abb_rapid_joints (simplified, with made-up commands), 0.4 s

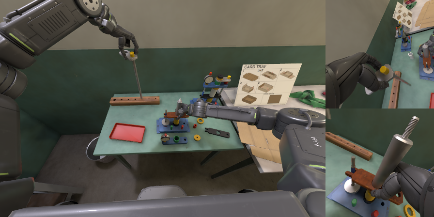R joints 69 49 -97 106 32 -42 91, 536 -120 140, 2 36 -93, 100 -1 2, 35, tips 12 14 105, 19 61 105, 5 61 105, -8 35 47, -18 34 43. L joints 107 33 -87 71 103 -69 -5, 624 112 470, -1 0 -100, -70 72 0, 35, tips 12 -14 105, 19 -61 105, 6 -61 105, -8 -36 47, -18 -35 43. Torso joints 782. Base. Head -3 50. Camera 133 -4 687, 64 -3 -77, -5 -100 0
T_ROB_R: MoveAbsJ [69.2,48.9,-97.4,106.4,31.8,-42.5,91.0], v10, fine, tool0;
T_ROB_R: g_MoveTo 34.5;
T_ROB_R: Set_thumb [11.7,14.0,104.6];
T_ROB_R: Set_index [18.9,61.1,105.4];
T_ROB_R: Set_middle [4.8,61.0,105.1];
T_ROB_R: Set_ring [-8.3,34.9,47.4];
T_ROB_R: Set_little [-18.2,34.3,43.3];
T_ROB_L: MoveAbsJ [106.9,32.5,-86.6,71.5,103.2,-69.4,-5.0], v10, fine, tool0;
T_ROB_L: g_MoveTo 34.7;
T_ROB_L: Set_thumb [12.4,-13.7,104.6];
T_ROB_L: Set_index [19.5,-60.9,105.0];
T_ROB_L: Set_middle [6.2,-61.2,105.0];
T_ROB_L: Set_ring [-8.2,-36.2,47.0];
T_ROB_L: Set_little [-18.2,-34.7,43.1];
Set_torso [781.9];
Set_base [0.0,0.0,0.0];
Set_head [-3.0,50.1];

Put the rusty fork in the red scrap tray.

T_ROB_R: MoveAbsJ [77.8,52.0,-96.5,112.9,41.8,-47.9,87.1], v150, fine, tool0;
T_ROB_R: g_MoveTo 19.3;
T_ROB_R: Set_thumb [15.2,56.0,86.6];
T_ROB_R: Set_index [16.9,37.4,97.6];
T_ROB_R: Set_middle [4.9,39.9,97.0];
T_ROB_R: Set_ring [-8.2,36.5,46.9];
T_ROB_R: Set_little [-18.1,35.0,42.6];
T_ROB_L: MoveAbsJ [107.0,32.5,-86.6,71.5,103.3,-69.5,-4.9], v10, fine, tool0;
T_ROB_L: g_MoveTo 19.8;
T_ROB_L: Set_thumb [18.4,-52.7,89.6];
T_ROB_L: Set_index [17.6,-41.9,99.0];
T_ROB_L: Set_middle [4.3,-42.6,97.9];
T_ROB_L: Set_ring [-8.3,-35.6,46.6];
T_ROB_L: Set_little [-17.9,-34.7,43.1];
Set_base [0.0,-0.1,0.0];
Set_head [-2.9,50.1];
